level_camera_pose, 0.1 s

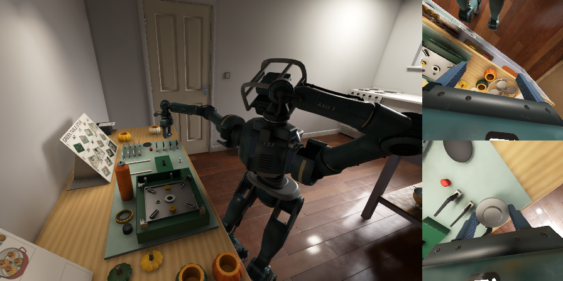R -294 523 1225, 0 100 0, 18 0 98, 66. L 181 292 498, 0 100 0, 67 0 -74, 110. Base. Camera 618, 1 42 91, 100 -2 0
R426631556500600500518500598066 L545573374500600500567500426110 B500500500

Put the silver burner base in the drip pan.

R428624548500600500518500598056
